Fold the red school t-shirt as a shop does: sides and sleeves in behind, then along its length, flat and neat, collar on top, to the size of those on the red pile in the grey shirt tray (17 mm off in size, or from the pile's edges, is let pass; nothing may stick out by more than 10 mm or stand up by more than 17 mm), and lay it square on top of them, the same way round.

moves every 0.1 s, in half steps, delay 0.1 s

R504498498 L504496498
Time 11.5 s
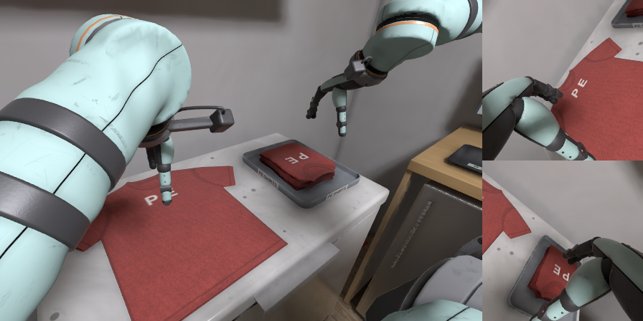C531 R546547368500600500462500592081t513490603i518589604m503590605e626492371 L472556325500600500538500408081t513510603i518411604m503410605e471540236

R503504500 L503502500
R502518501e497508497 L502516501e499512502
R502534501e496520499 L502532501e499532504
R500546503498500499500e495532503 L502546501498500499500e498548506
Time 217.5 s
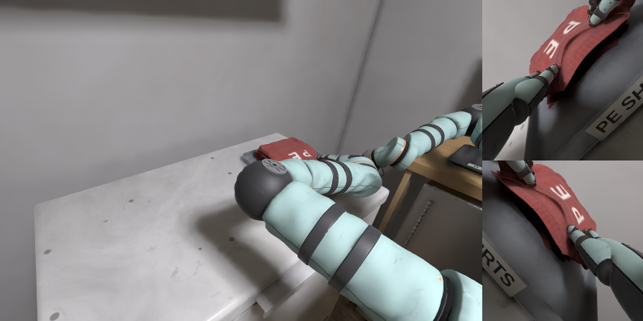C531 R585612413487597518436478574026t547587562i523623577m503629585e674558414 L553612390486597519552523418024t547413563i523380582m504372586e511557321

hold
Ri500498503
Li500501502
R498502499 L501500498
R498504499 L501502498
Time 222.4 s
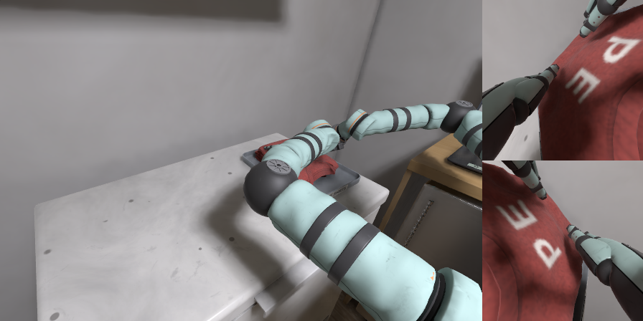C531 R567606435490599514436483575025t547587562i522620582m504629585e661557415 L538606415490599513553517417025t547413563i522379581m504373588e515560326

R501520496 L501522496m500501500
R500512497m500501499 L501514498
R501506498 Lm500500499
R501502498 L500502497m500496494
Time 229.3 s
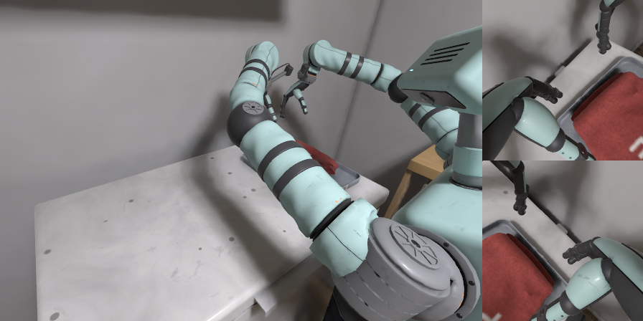C531 R550573454512590458436539566081t513490603i518589604m504590605e631541434 L524573435537590476542461418081t513511603i518411604m504410605e508544354

hold
hold
hold
hold
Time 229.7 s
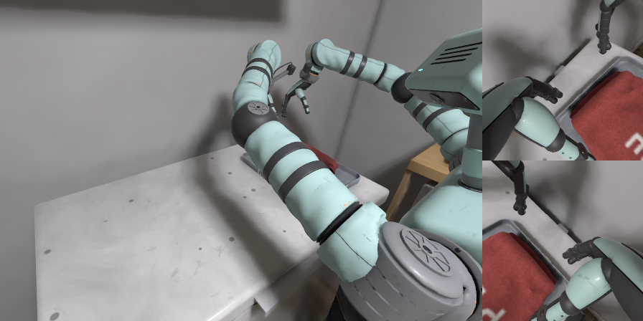C531 R551572453512590458436539566081t513490603i518589604m504590605e630541434 L525572434537590477542461418081t513511603i518411604m504410605e508545354

hold
hold
hold
hold
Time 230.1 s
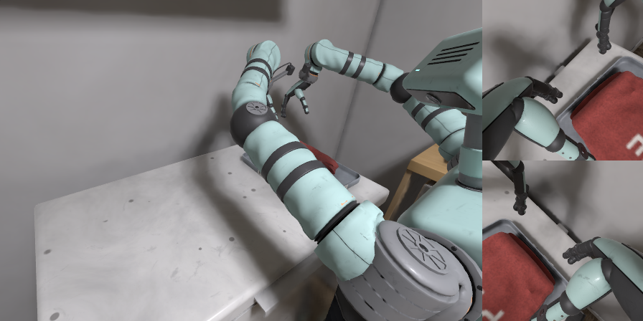C531 R551572453511590458436539566081t513490603i518589604m504590605e630541434 L525572434537590477542461418081t513511603i518411604m504410605e508545354

hold
hold
hold
hold
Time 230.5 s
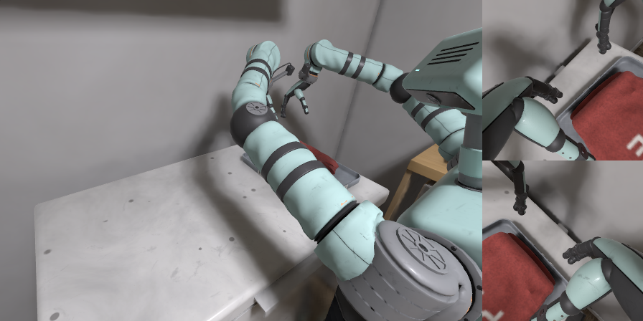C531 R551573454512590458436539566081t513490603i518589604m504590605e630541434 L524573435537590476542461418081t513511603i518411604m504410605e508545354

hold
hold
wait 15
R500506497502500501500t500508501i500493501m500497500 L501506498502500501500t500497501i500506501m500503500
R497518500505500504500t500513501i500488501m500491500 L499518502505500504500t500492501i500512501m500509500
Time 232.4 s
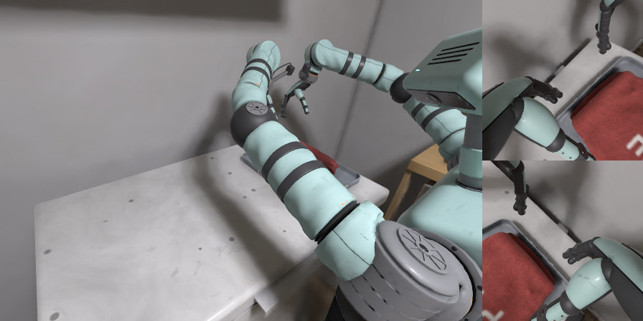C531 R551572454512590458436539566081t513490603i518589604m504590605e630541434 L524573435537590477542461418081t513511603i518411604m504410605e508545354

R496526502506500505500t500516501i500485501m500488500 L499528504506500505500t500489501i500515501m500512500
R494530500507500504500t500507500i500494500m500488500 L498530506507500504500t500488500i500512500m500512500
R494534500509500505500t500506500i500495500m500490500 L498532506507500504500t500489500i500505500m500512500
R494534500508500506500i500497500m500495500 L498532506509500505500t499495500i500503500m500505500
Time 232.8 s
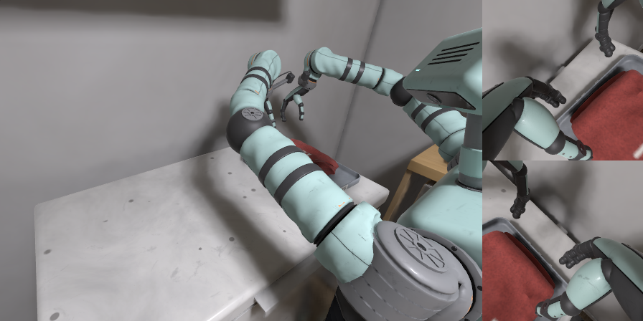C531 R550578454509592462435534567060t513504604i517575605m504578605e632544435 L524579436534592480543466416064t513500605i518426605m504421605e506548353

R496532502506500505500t500504500i500498500m499500500 L500532506508500506500t500495500m500505500
R496530502508502506500t500509500i500495500m500499500 L500532506506500505500t500493500i500505500m500501500
R496528502506502505500t499500500i500499500m500498500 L499528504507500504500t500498500i500501500m500502500
R496524499506500502500 L500524503506502502500t500495500i500503500m500502500
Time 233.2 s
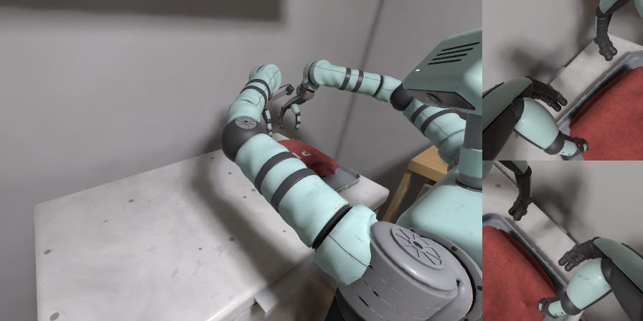C531 R548586456504594467434527569052t513509604i517572605m503574605e635548437 L524586439530594485544472415051t513492604i518429605m504428605e504553353

R497524497507500504500t500496500 L500524500505500504500t500501500i500499500m499501500
R500528497506500505500 L500528497506500505500
R503528497506500505500 L501528496509500505500
R503524497506500505500 L501526496507500504500
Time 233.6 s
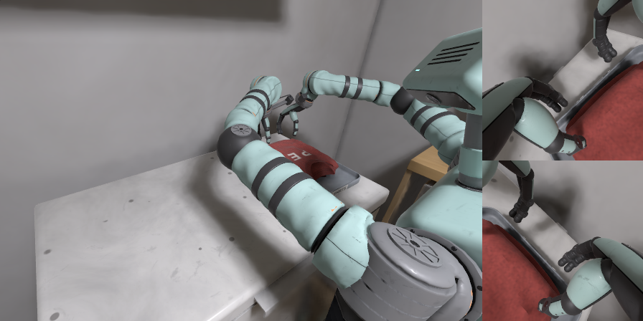C531 R548594456501596472433522571052t513507604i517571605m504572605e637552438 L523594440527596490545478413048t513491604i518430605m503429605e501557352

R501524496505500504500 L501522496505500504500
R501520496503500503500 L501520496503500503500
R501516496 L501516496
R500510497502500501500 L498512496502500501500
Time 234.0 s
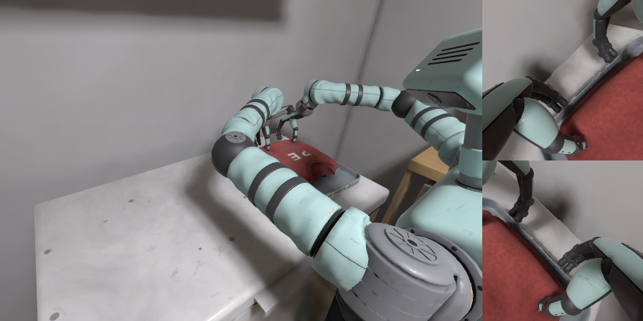C531 R548599456499597475432518571052t513507604i517571605m504572605e638555438 L524599439525597493545482413049t513491604i518430605m503429605e500560351

R500506497 L500506497
R500504497 L501502496
L501500496
hold
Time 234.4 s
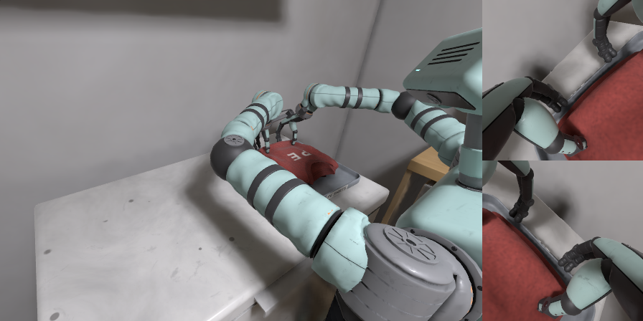C531 R548601456498597475432517571052t513507604i517571605m504572605e639556439 L523601439524597493545483413049t513491604i518430605m503429605e499561351

Rt500501500
Lt499501500
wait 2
R503498497504500501500t500502500i500499500 L500498497502500501500t500499500i500501500m500501500
R504498495506500502500t500507500i500496500m500498500 L501500496503500503500t500497500i500502500m500503500
R504500495501500498500t500503500i500498500 L501502496500500500500t500494500i500504500m500502500
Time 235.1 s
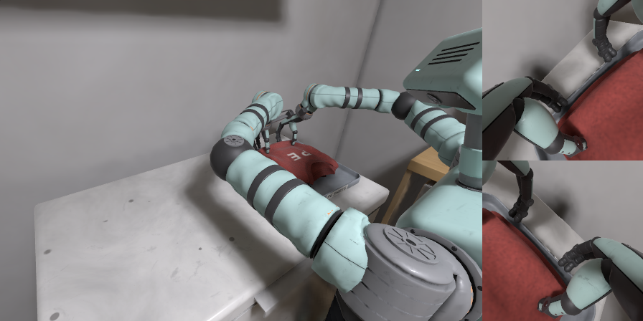C531 R548602456498597477432516572051t513508604i517571605m504572605e640556439 L523602439524597494545484412049t513492604i518430605m503430605e499561350

R504500495497500497500t500504500i500498500 L501502496497500497500t500498500i500502500m500502500
R501500496495500496500t500511499i500493499m500495499 L502500494495500496500t500496500i500503500m500502500
R501500496494498495500t499503500i500496500m500495500 L502500494494500495500t500490499i500506499m500505499
R501500496494498495500t499505500i500496500m500498500 L502498494494500495500t500499500i500501500m500501500
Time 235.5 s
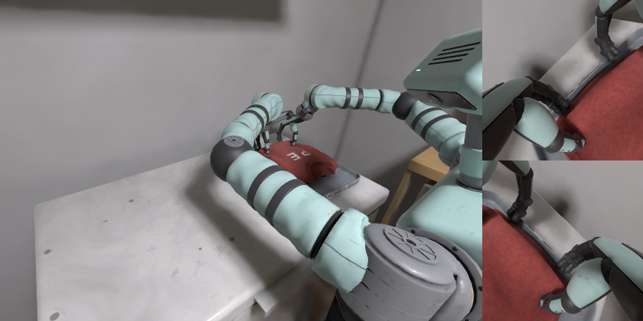C531 R548602455499597475432518571043t514513604i517568605m504569605e639556439 L524602439525597492545481413043t513488605i518433605m503432605e499561351

R504498495494500495500t500510499i500493500m500496500 L504498493494500495500t500493499i500505499m500503499
R504498495494500495500t500499500i501500500m499500500 L504500493495500496500t499501500i500500501m500502500
R503498497495500496500t500506499i500496499m500497499 L502498494497500497500t500496500i500503500m500502500
R501498496t499495500i500502500m500499500 L501498496t499502500i500499500
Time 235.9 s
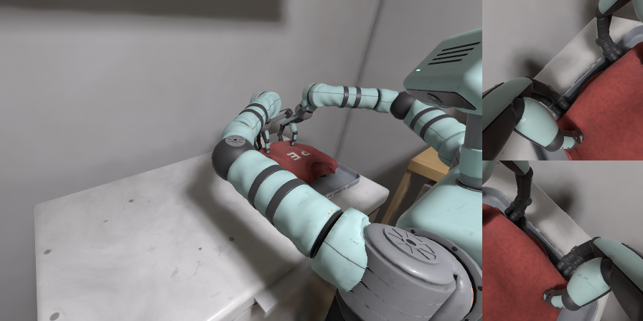C531 R549602455504595470433525570034t513518604i518563605m503565605e637556438 L525603438529595487544475414034t513483604i518437605m503436605e500561351

L501498496498500499500
Rt499495501i500502501 Lt499503500i500499500
hold
hold
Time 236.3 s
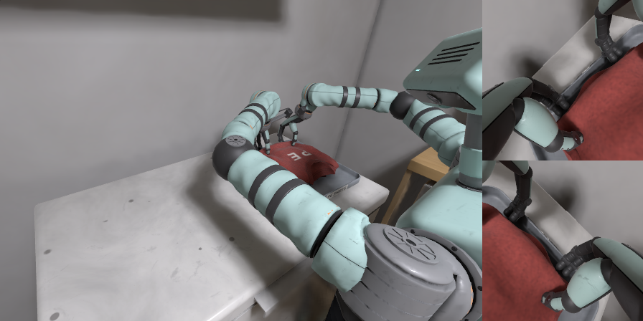C531 R549602455504595469433526570037t513514604i518564605m503564605e637556438 L525603437530595486544474414036t513485604i518436605m503436605e500561351

R497494500496502499500t499496500i500502500m500502500 L497494500498500499500t500504500i500497500m500497500
R495490503493502496500 L497490503497500497500t500505501
R493486505493500496500t500490499i500508499m500508500 L496484505495500496500t500511500i500492500m500492500
R493482505494500495500t500495499i500502499m500502500 L495480506493500496500t499506500i500498500m500498500
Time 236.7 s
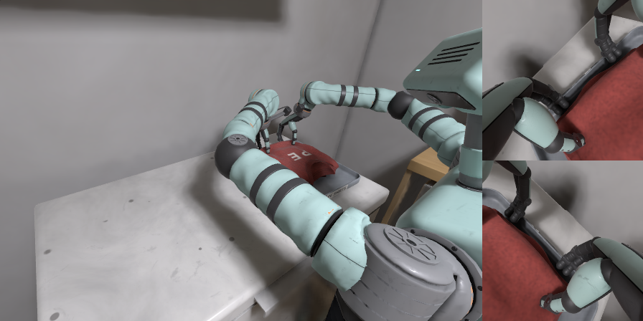C531 R548601455506593465434530569045t512510605i518567605m503567605e634555438 L524601439532594484544471415045t513490605i518432605m503432605e502561353

R495476503497500497500t500494500i500506500m500506500 L499476504494500498500t500508500i500494500m500494500
R497472500t500499500 L503474500t500501500i500497500m500497500
R504474493505500504500t500494500i500509500m500509500 L505474494506500502500t500505500i500492500m500491500
R509480484509500505500t501500500i500503500m500503500 L508478488512500508500t500501500i500497500m500496500
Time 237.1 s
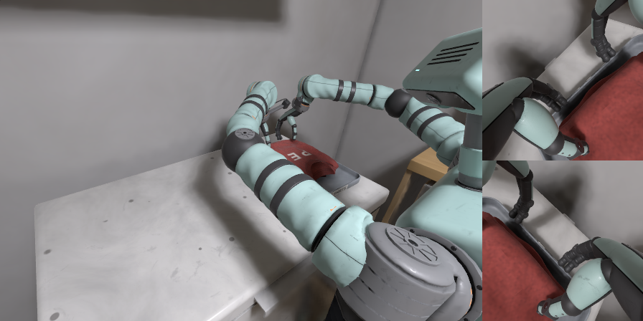C531 R548596456506593465434530569056t512504604i518573605m503573605e634553438 L524596439532593483543469415057t512496605i518426605m503427605e504558354

R510488482512500508500t500494500i500506500m500506500 L510488485512500510500t500506500i500493500m500492500
R507494485512500510500t500498500i500502500m500502500 L509496487511500509500t500503500i500497500m500498500
R506504490511500509500t500493500i500507500m500507500 L506504490512500508500t500507500i500492500m500493500
R502510494509500508500t500492500i500508500m500508500 L504510493510500506500t500507500i500493500m501493500
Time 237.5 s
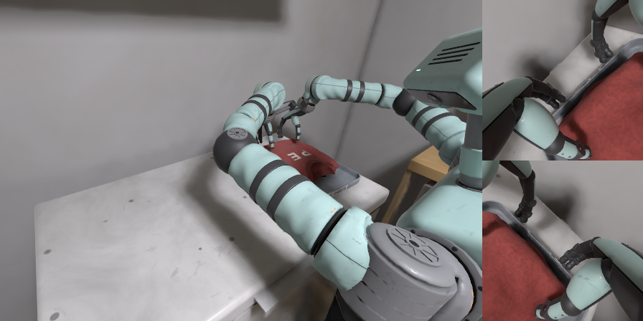C531 R549596454501596472433521571065t512500604i518578605m503578605e638553438 L526595438526596490545479413067t512501605i518421605m503421605e500557351

R501514496509500505500 L501514496509500505500
R501516496509500505500t500499500i500501500m500502500e504506501 L501518496508500506500m500497500e494508495
R501514496508500506500t500499500i500501500m500502500 L501516496508500506500m500499500
R501510496506500505500i500501500 L501508496507500504500
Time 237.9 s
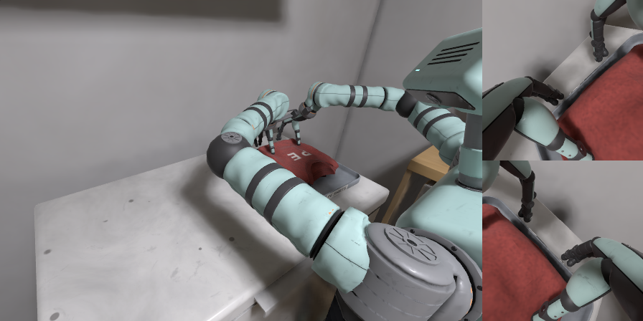C531 R549600453496598479432512572078t512494604i518585606m503585605e642554438 L526600437520598498546488412080t512507604i518414605m503414605e497559349

R500504497 L501504496
L500500497502500501500
R500498497
hold
